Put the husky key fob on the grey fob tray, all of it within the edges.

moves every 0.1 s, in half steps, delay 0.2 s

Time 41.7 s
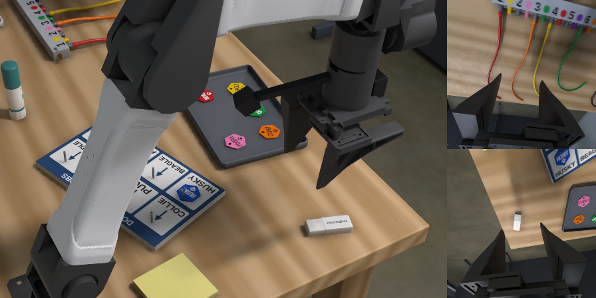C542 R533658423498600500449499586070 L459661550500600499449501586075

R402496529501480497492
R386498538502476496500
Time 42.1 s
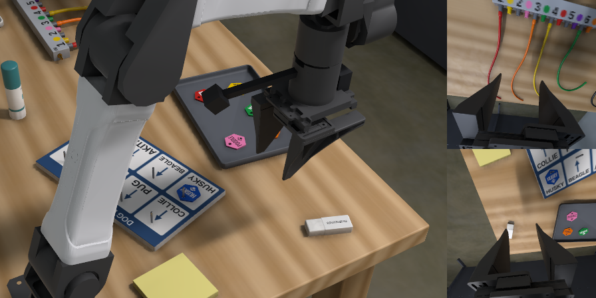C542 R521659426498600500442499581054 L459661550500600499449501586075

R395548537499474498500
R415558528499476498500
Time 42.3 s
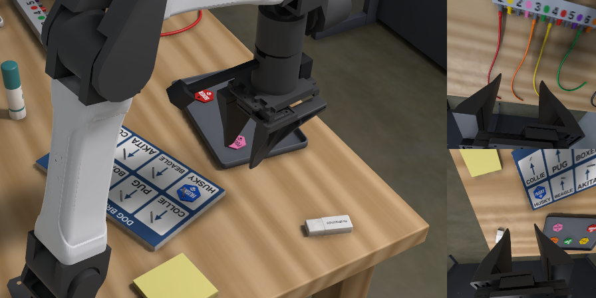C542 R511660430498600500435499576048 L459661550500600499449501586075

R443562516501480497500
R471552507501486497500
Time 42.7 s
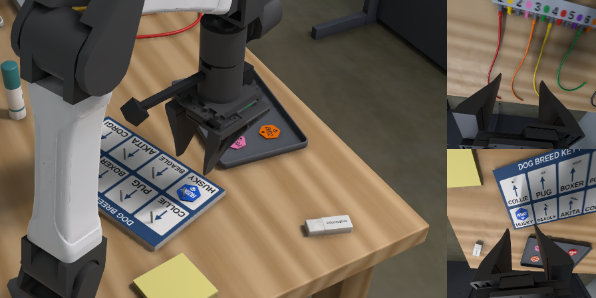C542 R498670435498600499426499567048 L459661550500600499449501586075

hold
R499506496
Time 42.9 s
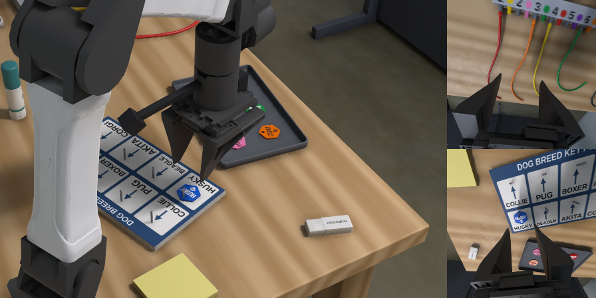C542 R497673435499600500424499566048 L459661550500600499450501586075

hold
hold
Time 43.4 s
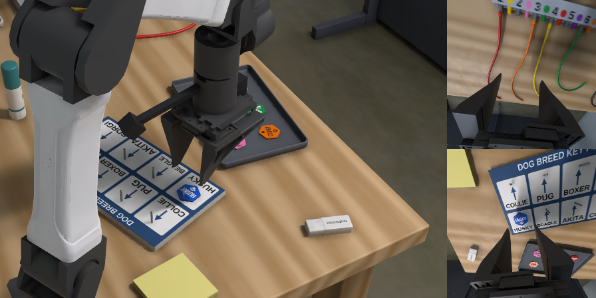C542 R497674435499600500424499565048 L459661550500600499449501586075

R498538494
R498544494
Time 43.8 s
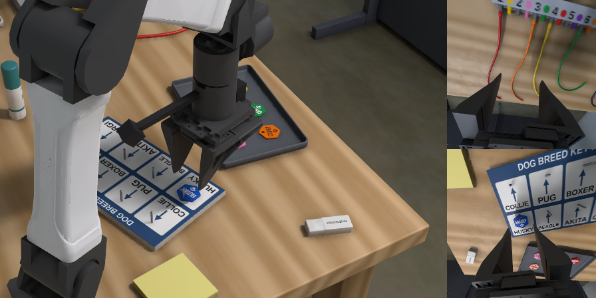C542 R497677435499600500424499565045 L459661550500600499449501586075

R497532495
R498524497
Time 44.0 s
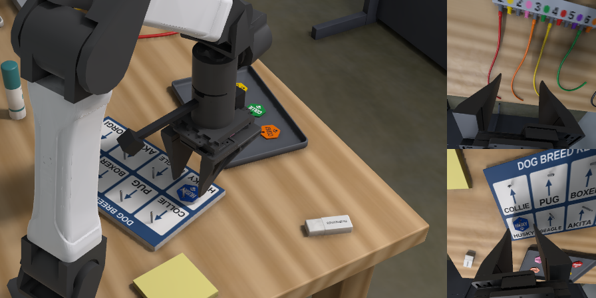C542 R497680435500600501424499565045 L459661550500600499449501586075

hold
R498518497496498501481
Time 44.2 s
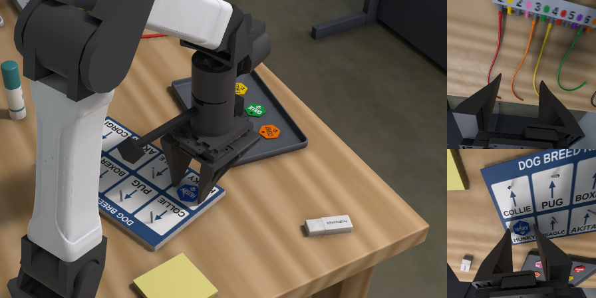C542 R496683435499600500424499565045 L459661550500600499449501586075

hold
hold
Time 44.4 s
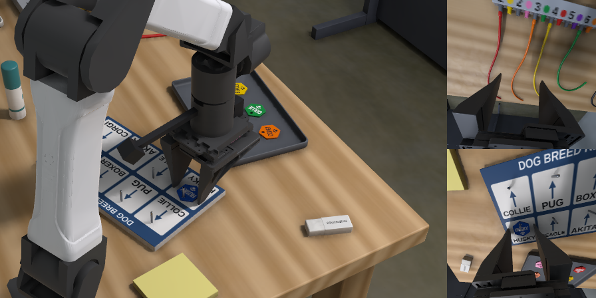C542 R496683435499600501424499565045 L459661550500600499449501586075

hold
R499518496496498501495
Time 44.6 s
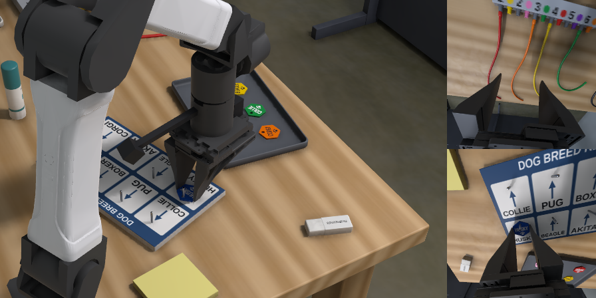C542 R496683435500600500424499564029 L459661550500600499449501586075

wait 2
R499496498500500500500
R503474501502500499500
R501452502
R504432509
R511428531
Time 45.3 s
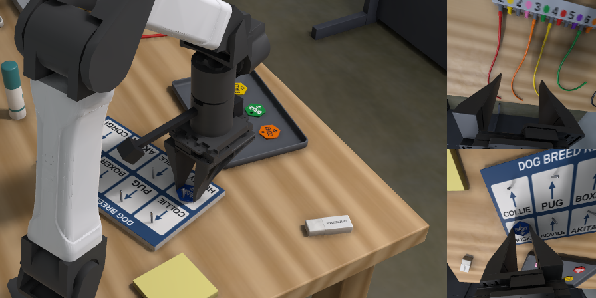C542 R496682434499600500424499565029 L459661550500600499449501586075

R518438560
R523456593
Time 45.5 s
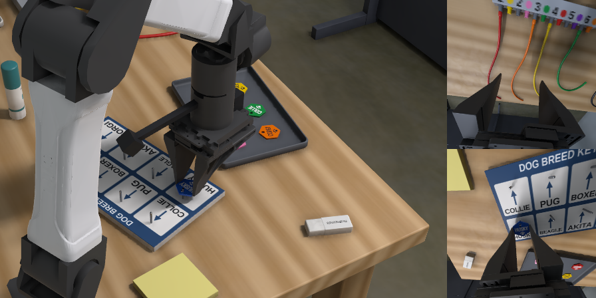C542 R496678434499600499424499564029 L459661550500600499450501586075

R525478613
R526496625
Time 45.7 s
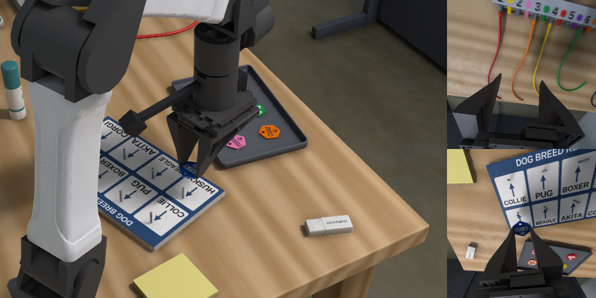C542 R498672438500600501424499564029 L459661550500600499449501586075

R527506626497500502500
R528514625
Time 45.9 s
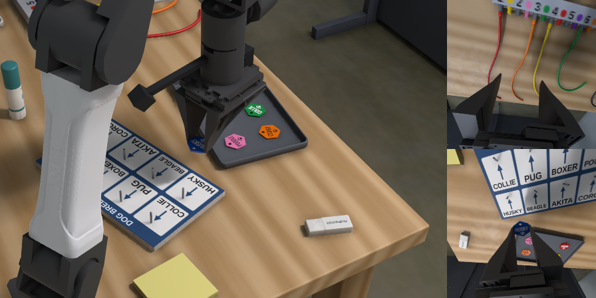C542 R500669448501600502423499564029 L459661550500600499449501586075

R528522621496500501500
R520538595
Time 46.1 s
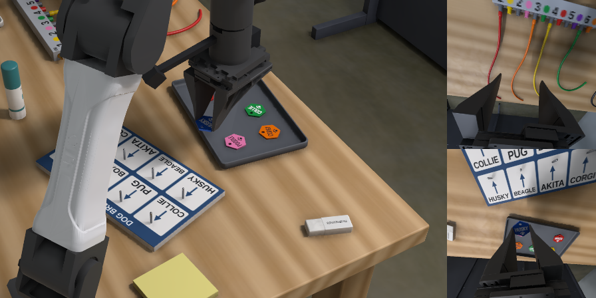C542 R503669459500600502423499564029 L459661550500600499449501586075

R512552562
R504550528
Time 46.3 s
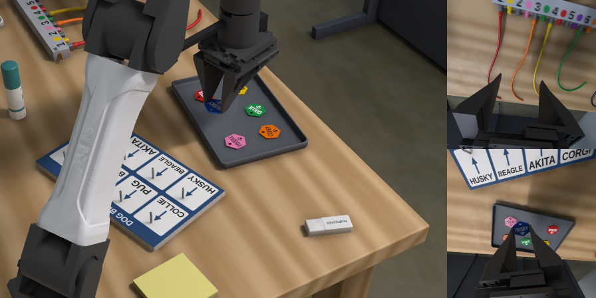C542 R506670470500600502423499564029 L459661550500600499449501586075

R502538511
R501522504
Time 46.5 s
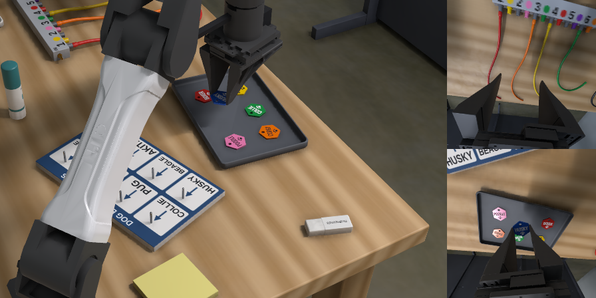C542 R507673476500600502423499564029 L459661550500600499450501586075

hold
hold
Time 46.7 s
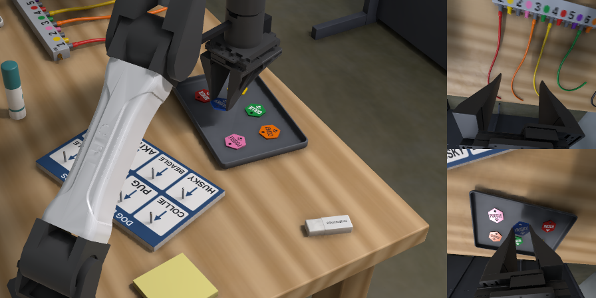C542 R507676477499600500423499564029 L459661550500600499449501586075

hold
hold
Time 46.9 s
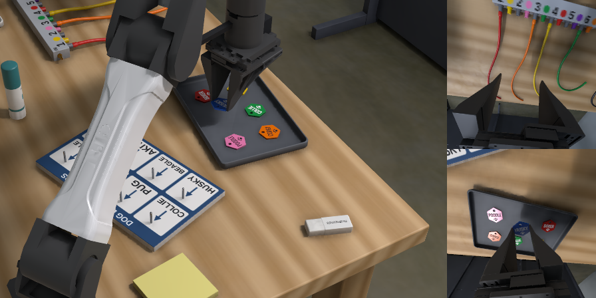C542 R508676478500600501423499564029 L459661550500600499449501586075

R497528499
R494544499
R495552496
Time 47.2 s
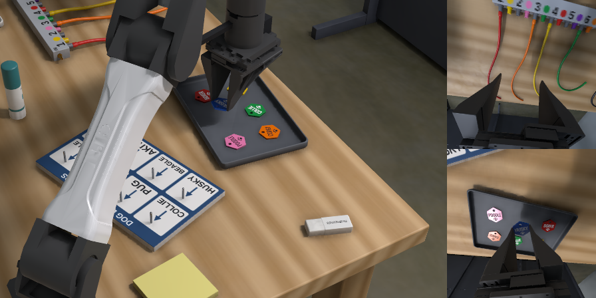C542 R508676478500600501423499564029 L459661550500600499449501586075

R497546495
R501534497
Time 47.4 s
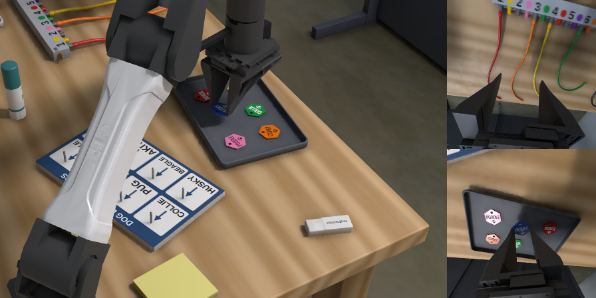C542 R507680478500600501423499564029 L459661550500600499449501586075

R499524498
hold
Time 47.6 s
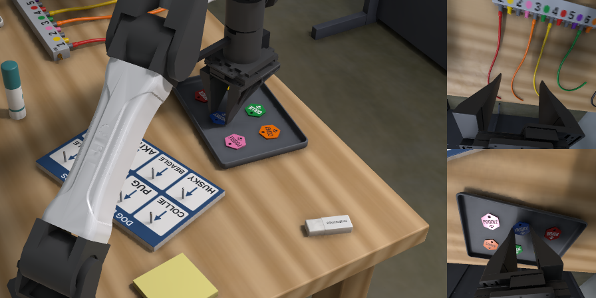C542 R507683477500600501423499564030 L459661550500600499449501586075

hold
R500500500500500500500
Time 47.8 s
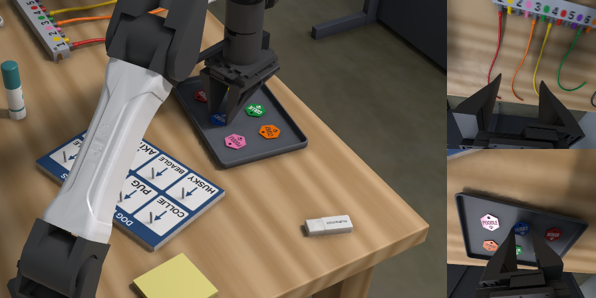C542 R507684477500600501423499564029 L459661550500600499449501586075

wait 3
R500500500500500500510
R500500500500500500506
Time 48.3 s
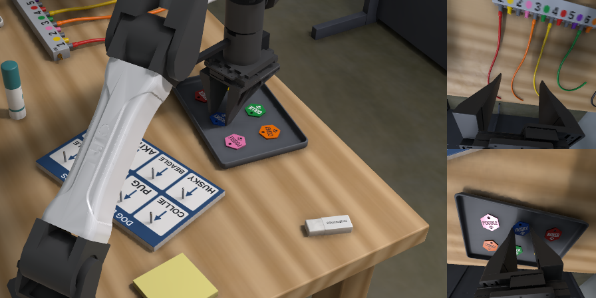C542 R507684477500600501423499564029 L459661550500600499449501586075

R498500501
R498484501498500501500
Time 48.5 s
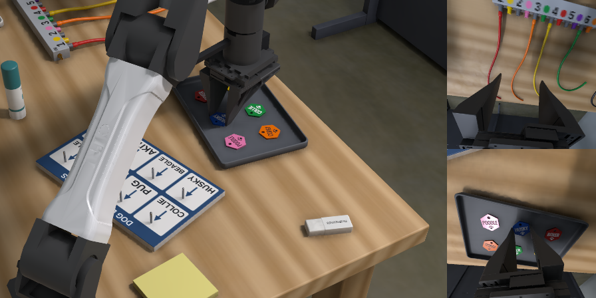C542 R507684477500600501424499564039 L459661550500600499449501586075

R499464498498500501537
R498430494
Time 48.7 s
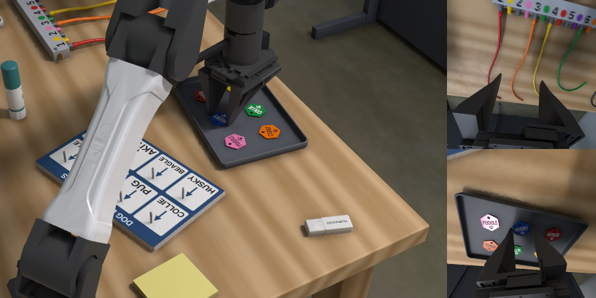C542 R507684477500600501423499564035 L459661550500600499449501586075

R494404484500500500533
R486400471
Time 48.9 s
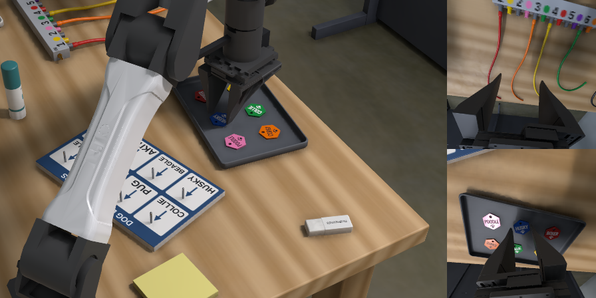C542 R507681477499600500423499564042 L459661550500600499449501586075

R479410461
R483432468
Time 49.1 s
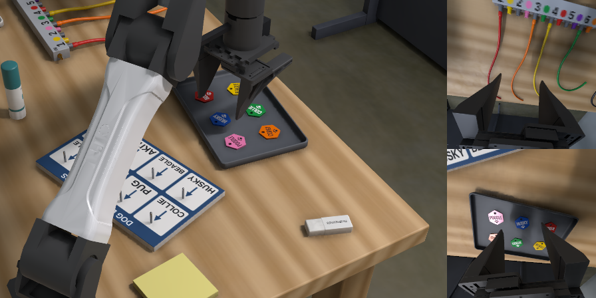C542 R507677476499600500424499565073 L459661550500600499449501586075

hold
hold
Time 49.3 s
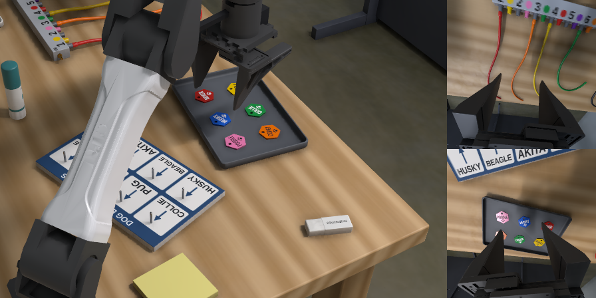C542 R505668473498600498423500564075 L459661550500600499449501586075

hold
hold
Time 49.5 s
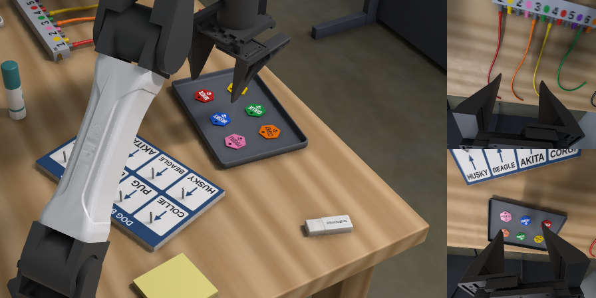C542 R504664471499600501424499565075 L459661550500600499449501586075

hold
hold
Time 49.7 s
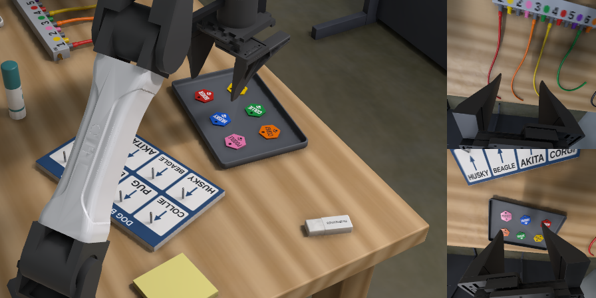C542 R504664471499600501424499565075 L459661550500600499449501586075

hold
hold
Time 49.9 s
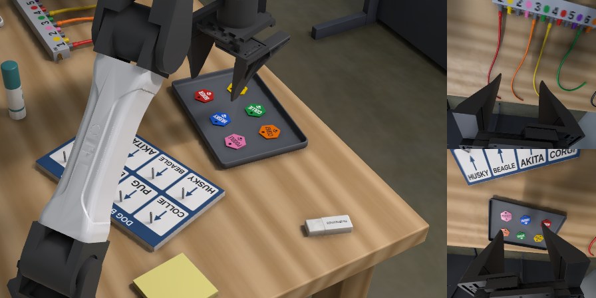C542 R504664471499600501424499565075 L459661550500600499449501586075

hold
hold
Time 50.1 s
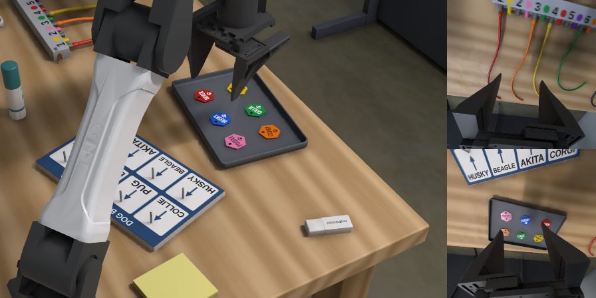C542 R504664471499600501424499565075 L459661550500600499449501586075

hold
hold
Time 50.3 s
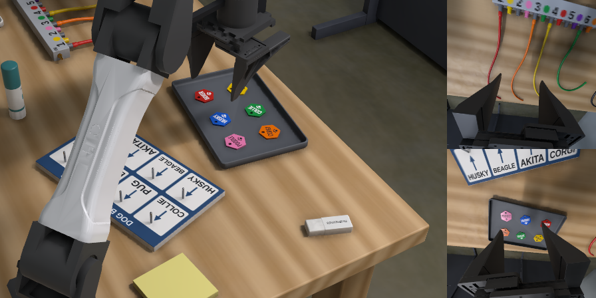C542 R504664471499600501424499565075 L459661550500600499449501586075

done
